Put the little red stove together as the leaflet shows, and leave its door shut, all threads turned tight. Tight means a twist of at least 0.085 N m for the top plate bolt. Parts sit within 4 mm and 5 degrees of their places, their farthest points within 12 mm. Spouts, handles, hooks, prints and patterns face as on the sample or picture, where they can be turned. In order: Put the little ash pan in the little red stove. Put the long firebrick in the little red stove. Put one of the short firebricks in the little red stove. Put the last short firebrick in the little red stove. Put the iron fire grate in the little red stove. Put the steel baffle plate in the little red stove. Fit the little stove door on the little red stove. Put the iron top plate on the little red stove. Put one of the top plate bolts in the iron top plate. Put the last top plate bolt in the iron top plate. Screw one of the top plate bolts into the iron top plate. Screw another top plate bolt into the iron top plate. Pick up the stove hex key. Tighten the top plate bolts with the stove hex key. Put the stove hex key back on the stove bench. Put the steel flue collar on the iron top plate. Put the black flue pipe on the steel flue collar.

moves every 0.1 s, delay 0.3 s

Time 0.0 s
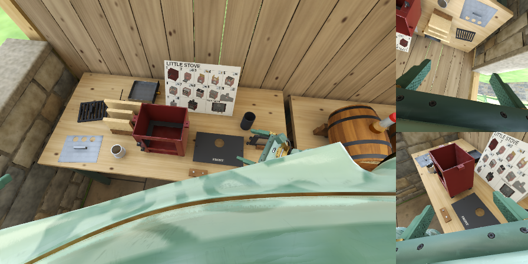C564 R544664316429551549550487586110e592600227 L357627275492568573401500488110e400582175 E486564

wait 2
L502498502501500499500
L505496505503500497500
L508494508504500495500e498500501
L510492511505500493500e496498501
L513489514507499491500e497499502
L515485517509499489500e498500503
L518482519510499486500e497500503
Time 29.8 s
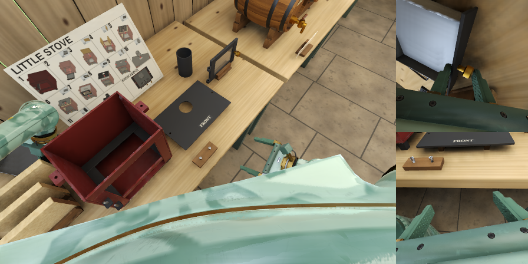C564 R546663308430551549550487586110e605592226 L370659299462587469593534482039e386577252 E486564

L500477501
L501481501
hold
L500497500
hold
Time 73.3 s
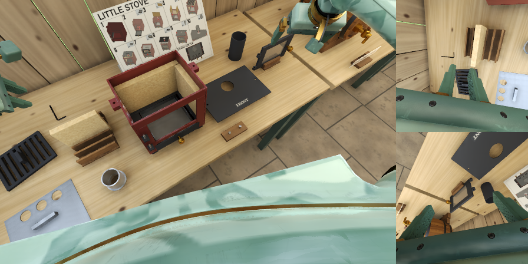C564 R569593367503591541400500509110e616560293 L400588314484591539535543417023e368554235 E486564

B509524555
B510527562
B511528563
B510525557
B508520546
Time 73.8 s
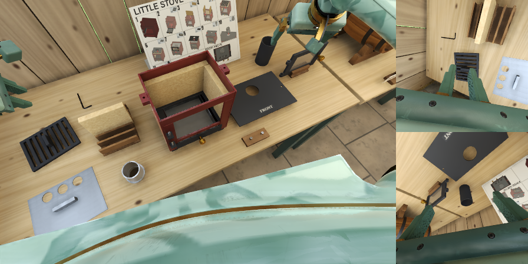C564 R569593367503591541400500509110e620560290 L400588314484591539535542417023e370554238 E486564

B505513530
hold
hold
hold
hold
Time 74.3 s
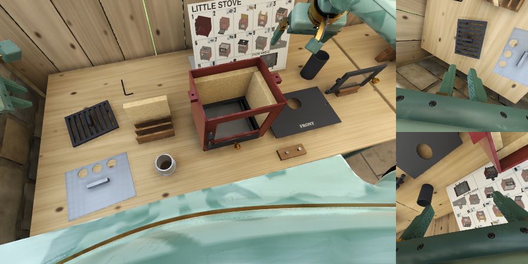C564 R570593367504591541400500510110e618560293 L400588314484591539535542417023e369554236 E486564

hold
hold
hold
R498499499500499500460
R482497496499491500460
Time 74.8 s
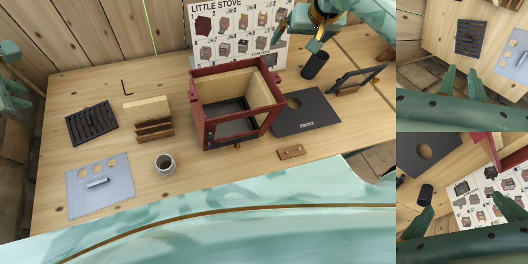C564 R569593367504591541400500509110e617560293 L400588314484591539535542417023e368554235 E486564

R465494493498483500460
R452493490498477500467
R445492488497473500500
R443494487497472500500
R443495488497472499500e469510521
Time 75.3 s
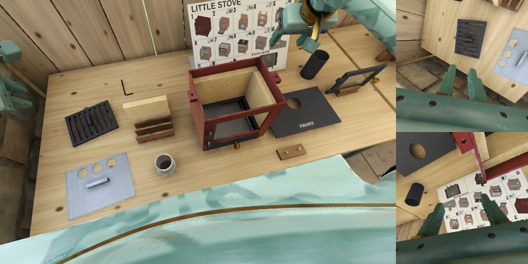C564 R559591365497592540400500493053e614561296 L400588314484591539535542417023e368554235 E486564

R444498487498472499500e466511520
R444500487498472499500e464509519
R444502487498472499500e461508518
R445504487498472499500e459508516
R446508487498473499500e457509513
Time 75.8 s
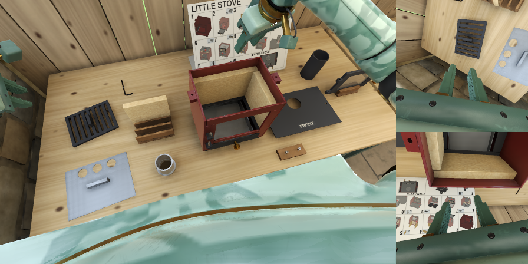C564 R529589359480594529417500444044e599566307 L400588314484591539535542417023e368554235 E486564

R446510487498473498500e455509511
R447513487499473498500e454509507
R448516487499474498500e454509503
R449518488500474498500e452508499
R451521488500474499500e453508496
